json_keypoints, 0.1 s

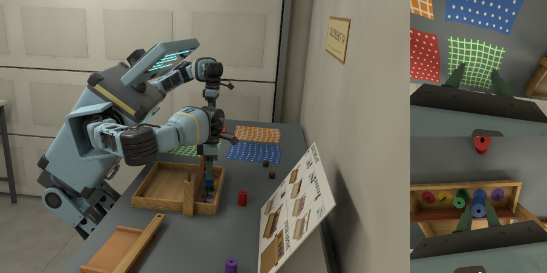R 473 -247 101, 0 0 -100, 17 -99 0, 29. L 422 274 182, -1 0 -100, -9 -100 0, 59. Base. Camera 600 -1490 662, -11 94 -32, 99 13 3
{"right": {"points": [473.2, -247.5, 221.3, 468.9, -223.4, 101.3, 477.1, -271.3, 101.3]}, "left": {"points": [423.2, 274.0, 301.6, 419.0, 234.6, 181.6, 425.8, 313.6, 181.6]}, "base": [0.0, 0.0, 0.000]}

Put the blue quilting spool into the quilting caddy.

{"right": {"points": [473.1, -247.5, 218.3, 469.7, -227.8, 98.3, 476.3, -266.9, 98.3]}, "left": {"points": [423.0, 273.8, 301.7, 418.8, 234.5, 181.7, 425.7, 313.5, 181.8]}}
